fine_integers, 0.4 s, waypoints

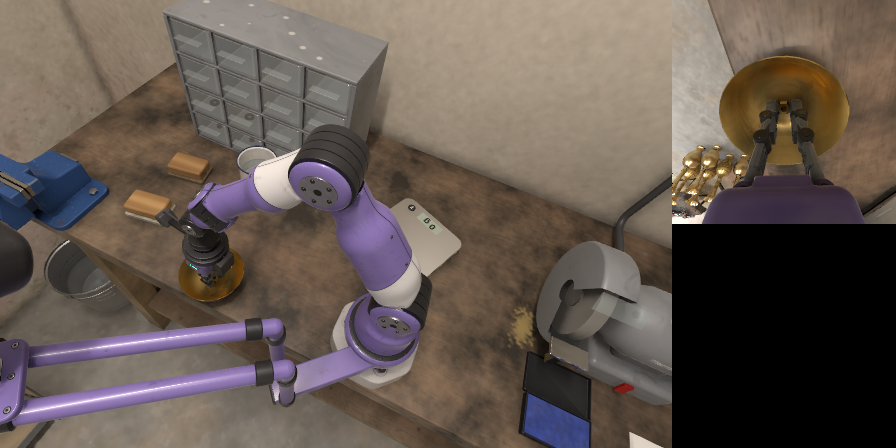R 207 243 901, 8 7 -99, 64 -77 0, 12. Camera -132 191 1525, 51 -28 -82, -34 -93 11
20710,24283,90093,-29196,-10508,-1510,1200

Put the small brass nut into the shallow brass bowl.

20714,24288,90041,-29194,-10508,-1512,2210
